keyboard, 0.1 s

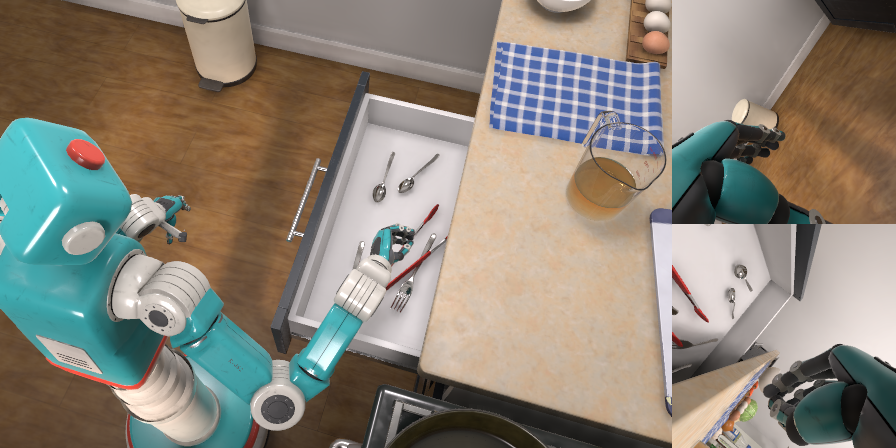R 124 892 437, 85 39 35, -40 7 91, 0, tips 6 30 78, 14 34 82, 5 38 84, -8 38 80, -19 34 73. L -303 1016 540, -2 100 -5, -28 -5 -96, 63, tips 10 8 81, 14 -69 82, 3 -70 83, -8 -70 80, -19 -69 68. Camera 1843, 0 88 47, 100 0 0

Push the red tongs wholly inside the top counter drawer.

R> f2 w1 e3 j4 z55 thumb 1 -13 -2 index -1 12 -3 middle -2 13 -3 ring 1 10 -2 little 2 14 -4
